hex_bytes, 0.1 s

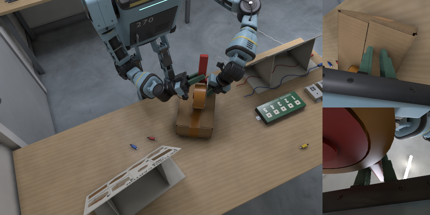R 132 883 693, 85 -52 6, 14 33 93, 22. L 172 1075 731, -48 88 8, 87 48 -13, 15. Base. Camera 1958, -4 85 52, 100 5 0

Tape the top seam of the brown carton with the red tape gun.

7C68F882A7BE800787FFF80083A7ED8CA808801ED67FE7FD7FD
